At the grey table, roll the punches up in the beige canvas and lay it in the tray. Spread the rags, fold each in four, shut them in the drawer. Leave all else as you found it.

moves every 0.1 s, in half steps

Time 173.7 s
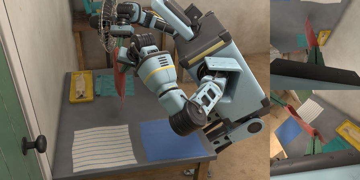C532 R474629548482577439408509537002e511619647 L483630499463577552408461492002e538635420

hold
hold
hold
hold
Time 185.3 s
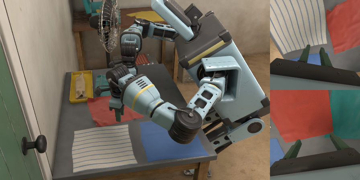C532 R485680543496600495472503596093e504625621 L479673473498599512527489596032e537642421

R513514481506496496500 L510502500496532502500
R511514483504498496506 L510502500496534502500
R509516486504498498500 L510504502498534502500
R507516486504496498500 L510502502498532502500
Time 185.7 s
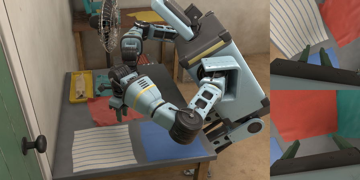C532 R488684539499600500469500595105e504627615 L481674473499600509554493584032e537643420

R507516488 L510502500496530502500
R506518490 L510504502496528502500
R504520490e499504486 L510504502498526502500
R504520490500500500503 L508504502498526500500
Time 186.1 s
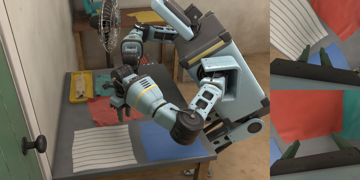C532 R489688536500600500468500595105e503628612 L483675473499600507570496571032e538643420

R504522490 L508504502498528500500e506494496
R504524492 L508504504498528502500e504494498
R504524494 L508504502498526502500
R504524494 L508506500498526500500
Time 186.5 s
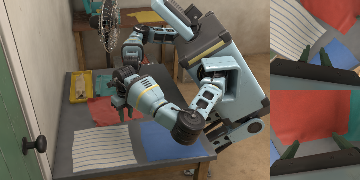C532 R490693534500600500468500595108e503631610 L485676474499600506584497555032e539643420

R502526496 L508506502498526500500
R500524498 L508504502498524502500
R500516500 L506502500500516502500
L502502500500506500500
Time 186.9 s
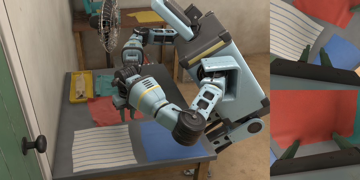C532 R490697534500600500468500595108e503633610 L486677474499600505591499542032e540643419

hold
L500500500
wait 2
R500502500
hold
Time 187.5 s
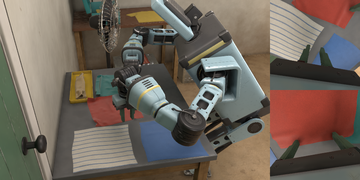C532 R490697534500600500468500595108e503633610 L487677474499600505591499541032e539643419

R500502500
R500502498
R502504498500502498500
R502504500500504498500
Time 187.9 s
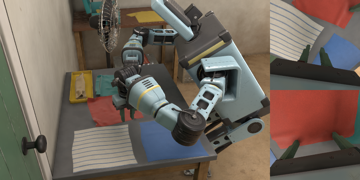C532 R490698534500600500469500595108e503634609 L487677474499600505591499542032e539643419

R504504500500504500500
R508504498500506500500
R512504495500506500500
R516504495500506500500
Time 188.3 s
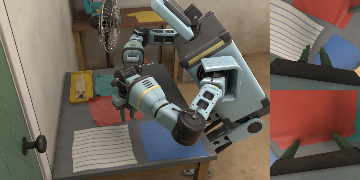C532 R492698533500600500472500596108e503634609 L487677474499600505591499542032e539643419

R518502495500506500500
R520502493500506500500
R524504491500506500500
R526502491500506500500
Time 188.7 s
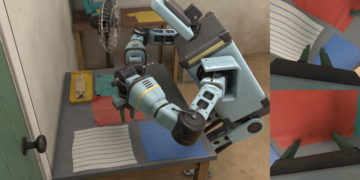C532 R496698532500600500477500597108e503633608 L487677474499600505591499542032e539643419

R530502491500506500500
R532504491500506500500
R532502491500506500500
R534502491500506498500
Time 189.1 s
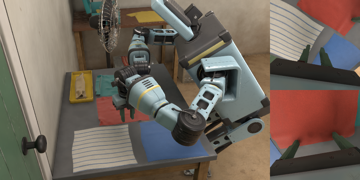C532 R502698530500600500482500598108e503633607 L487677474499600505591499542032e539643419

R532502491
R520502493500502500500
hold
R502502500
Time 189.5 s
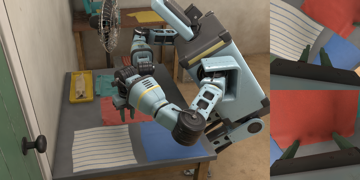C532 R506698529500600500484500599108e504633605 L487677474499600505591499542032e539643419

hold
R500498500
R500482500
R500466500
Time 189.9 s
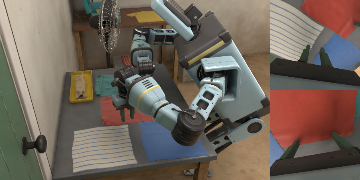C532 R507695529500600500484500599108e504632605 L487677474499600505591498542032e539643419

R500462500
R498466500502502500495
R498472502502514498500
R498478502500526498496
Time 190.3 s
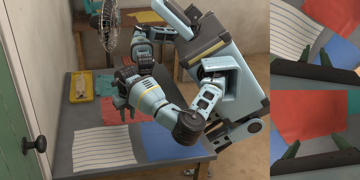C532 R507688529501600500491500600099e504628606 L487677474499600505591499542032e539643419

R494482506500532500500
R492484508500534500496
R490484510498534498500
R487484513498532498496
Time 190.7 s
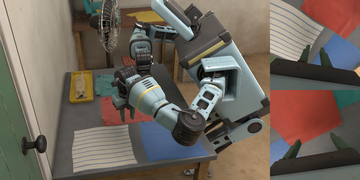C532 R505685531502600499516501599091e504626608 L487677474499600505591499542032e539643419

R485486515500532500500
R485486517500532500496
R483488521500534500500
R479488523500534498496e501488524
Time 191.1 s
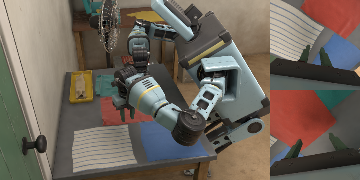C532 R501682535502600498541501591083e504624612 L487677474499600505591498542032e539643419

R477488525500532498500e503484528
R475490527498532500496
R473492531500532500500
R471488531500532498496
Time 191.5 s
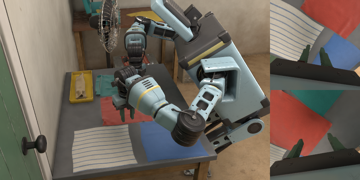C532 R495679541502600497562501578075e505621619 L487677474499600505591499542032e539644419

R471494533500532498500
R468494535500532500496
R466494538500532500500
R464494540500534500496
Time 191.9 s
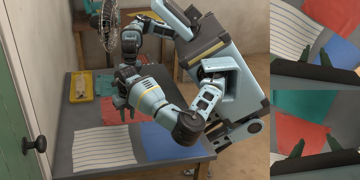C532 R488678549502600496580501560067e505621626 L487677474499600505591499542032e539644419

R464496542500534498500
R462498544500532498496
R460500546500532500500
R460500544500530500496
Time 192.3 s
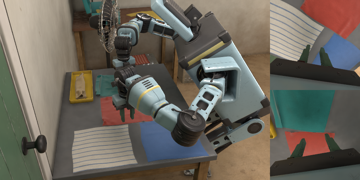C532 R479677559501600495592501538059e506621633 L487677474499600505591499542032e539644419

R475500527500518500500
R492500508500506500496
R500500500
R500500500500500500496
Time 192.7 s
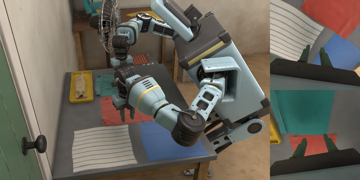C532 R477677561501600495594501534051e507621635 L487677474499600505591499542032e539644419

hold
R500500500500500500496
hold
R500500500500500500496
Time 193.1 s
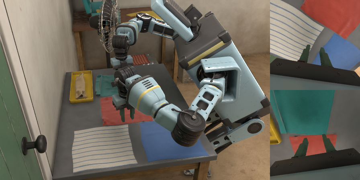C532 R477677561501600495594500533043e507621636 L487677474499600505591499542032e539644419

hold
R500500500500500500496
hold
R500504492500502500496 L499504514500502500500
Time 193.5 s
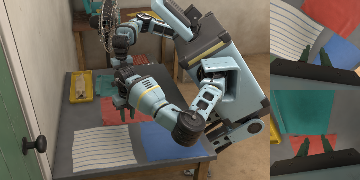C532 R477677561501600495594501533035e507621636 L486677474499600505591499541032e539644419

R497514478502506500500 L496516548498510500500
R495522466504510502496e492502462 L495528574496516500497
R494526464504510502500e492502458 L495530578496516500500
R495526466502510500500e492508460 L495528570498516500500
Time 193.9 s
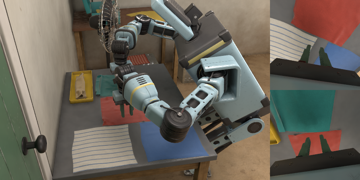C532 R476682554501600497596500527031e505622628 L486682489500600502595499531029e530646426

R497526470502512500500 L497528560498518500500
R497526478504512502500 L496528548498518500500
R497524486504512502500 L498528534496516500500
R500524492502510502497 L499528520498514500500
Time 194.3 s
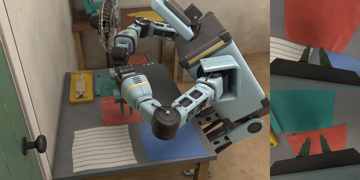C532 R475688550500600500598500517031e504624622 L485689499500600500598500519029e522649433

R500526496 L500526508
R502526498500500500500 L502526500500502500500
R502526500 L500526498
R500526500 L500526500
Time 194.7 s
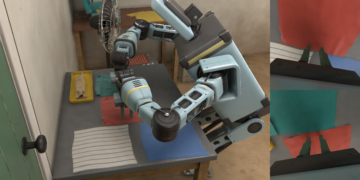C532 R476693550500600500599500517028e503627621 L485694499500600500599500517029e522652433

R500526500 L500526500
R500522500 L500522500
R500512500
L500502500
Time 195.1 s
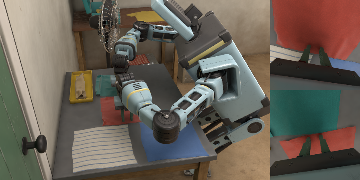C532 R476697550500600500599501517028e503630621 L485698499500600500599500517029e523654433

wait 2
L500502500
R500504500 L500504500
R500506500 L500506500
R500506500 L500506500
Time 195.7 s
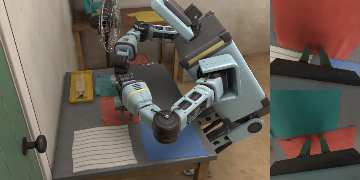C532 R476697550499600500599501517028e503630621 L485699499500600500599500517029e523654433

R500508500500500500496 L500506500500500500496
L500508500
L500508500500500500497
hold
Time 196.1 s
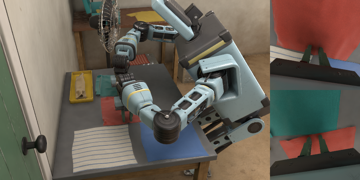C532 R476697550499600500599501517024e503630621 L485699499500600500599500517024e523654433

R500506500500500498496 L500506500500500500496
hold
R498508500500500500497 L498506500500500500497
hold
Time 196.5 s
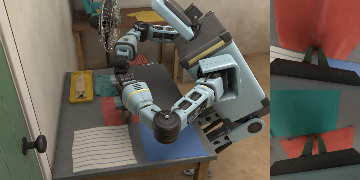C532 R476697550500600500599500517017e503630621 L485699499500600500599500517017e523654433

hold
R500506500
R500506500500500500497 L500508500500500500497
hold
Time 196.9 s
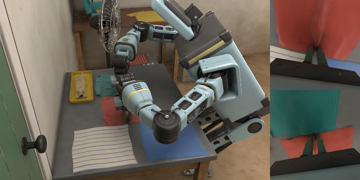C532 R476697549500600500599500517015e503630621 L485699499500600500599500517014e523654433

L500506498
R498508502
R498508502500500500496 L500506500500500500496
hold
R498506500500500500497 L498506500500500498497
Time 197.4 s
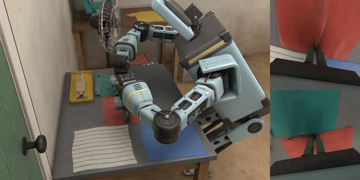C532 R476697550500600500599500517006e503630621 L485699499500600500599500517005e523654433

hold
R498508500500500500504 L500508500500500500505
hold
R500506500 L500506498
hold
R500508500
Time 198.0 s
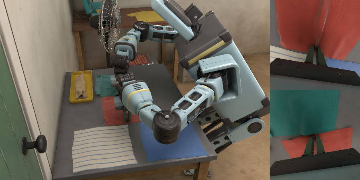C532 R476697550500600500599500517010e503630621 L485699499500600500599500517010e523654433

hold
hold
R500506500 L500508500
hold
R500508500
L500506500
hold
hold
R500506500
hold
hold
R500508500
hold
hold
L500508500
R500506500
hold
R500508500 L500506500
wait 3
R500506500
hold
R500508500 L500508500
hold
L500506500
hold
R500506500
hold
hold
R500508500
hold
L500508500
hold
hold
L500506500
R500506500
hold
R500508500
hold
hold
R500506500500500500497 L500508500500500500497
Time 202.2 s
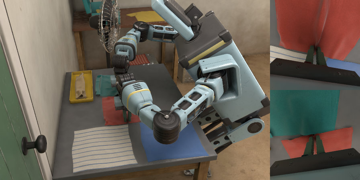C532 R476697550499600500599501517010e503630621 L485699499500600500599500517010e523654433

hold
R500508500 L500506498
R500508500500500498504
R500508500500500498497 L500506500500500498497
